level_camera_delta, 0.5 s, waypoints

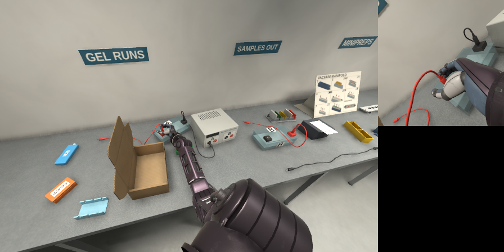R -164 508 569, -94 17 28, 29 6 95, 29, tips 13 19 104, 20 60 106, 5 60 105, -9 33 58, -18 33 48. Base. Head -50 40. Camera 612, 0 65 76, 100 0 0

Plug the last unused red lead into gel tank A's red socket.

R529492491500500500499t500500500i500501500m500500500r501500498l501500501
